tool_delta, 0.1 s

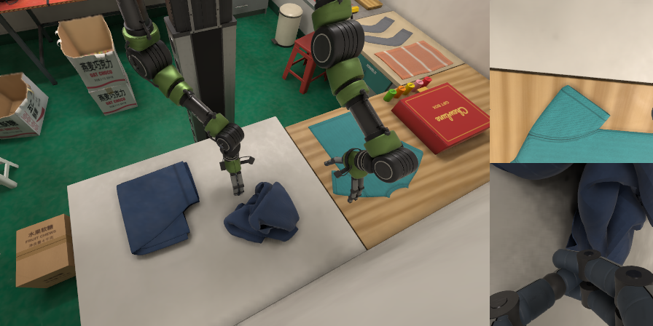R 16 819 339, 22 68 -70, 20 -73 -65, 0, tips 0 2 140, 12 -5 142, -12 -5 142. L 366 701 344, 0 100 0, -43 0 90, 126, tips 0 75 145, 12 -74 147, -12 -74 147. Base. Camera 865, 4 87 50, 100 -5 0

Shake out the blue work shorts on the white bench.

R499502503505500500501t500492503i500511505m500510505 L500500500 B500500500
